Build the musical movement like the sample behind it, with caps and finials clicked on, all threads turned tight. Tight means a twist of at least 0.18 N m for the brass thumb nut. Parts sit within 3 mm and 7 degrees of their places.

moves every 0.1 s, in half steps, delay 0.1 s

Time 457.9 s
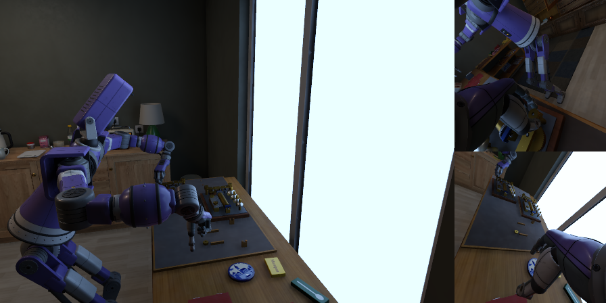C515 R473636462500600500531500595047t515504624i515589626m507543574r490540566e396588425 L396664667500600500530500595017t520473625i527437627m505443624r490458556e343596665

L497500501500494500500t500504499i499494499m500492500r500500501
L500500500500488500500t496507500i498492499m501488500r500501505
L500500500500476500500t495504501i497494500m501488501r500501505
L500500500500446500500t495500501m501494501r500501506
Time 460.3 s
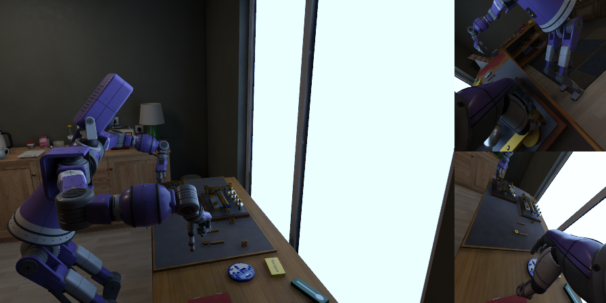C515 R473636462500600500531500595047t515504624i515589626m507543574r490540566e396588425 L397664668501600500498501600014t520472624i524439626m505446624r490459559e336595666

L496500500501548503500t494467485
L496500500501532503500
Lt491468486i492523490r500499499
hold
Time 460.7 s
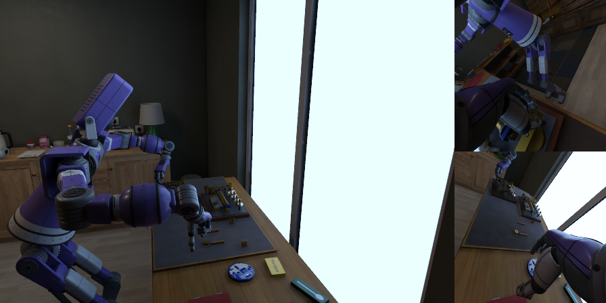C515 R473636462500600500531500595047t515504624i515589626m507543574r490540566e396588425 L396664668500600500529500596013t524470624i527439626m505445624r490458556e343597665

Lt489469486i495525489
Lt495476491i504522492m500508496
Lt496491498i502508498m500503499
Lt500501500i494499500m500499500
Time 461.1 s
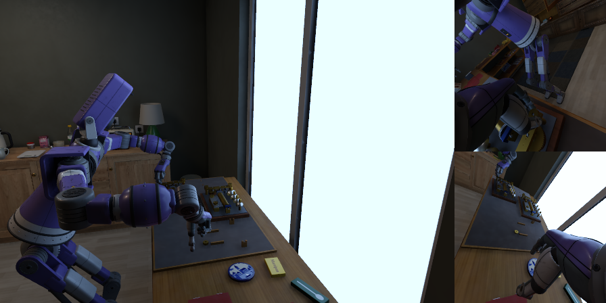C515 R473636462500600500531500595047t515504624i515589626m507543574r490540566e396588425 L396664667500600500530500595014t524471624i524438626m505445624r490457556e343597665

Li496498500m500498500
Lt499501500i498498500m500498500
Lt499502500i499498500m500498500
Lt497505500i499495499m500492500r500501502
Lt494510500i501491499m501484501r500501505
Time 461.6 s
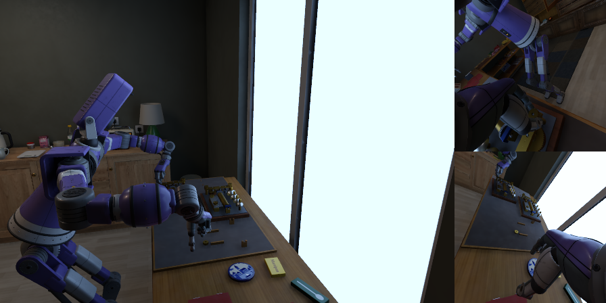C515 R473636462500600500531500595047t515504624i515589626m507543574r490540566e396588425 L396664668500600500531500595019t524473624i519434627m505443624r490457556e343597665

Lt493506500i503493499m502482500r500503506
Lt494502500i503497499m501490500r500502506
Li504500499m501498500r500501505
Li503501500m500502501r500500504
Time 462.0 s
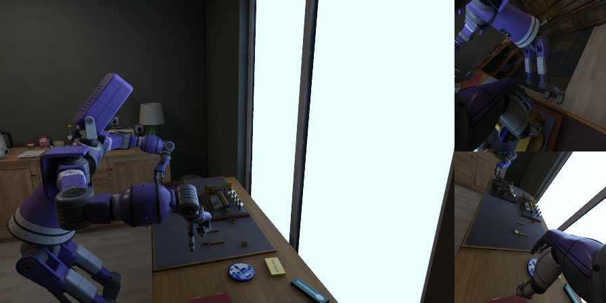C515 R472636462500600500531500595047t515504624i515589626m507543574r490540566e396588425 L396664668500600500531500595039t517480624i521427625m506425624r490460562e343597665

Lt499499500m500502501
hold
L500496500
L500486500
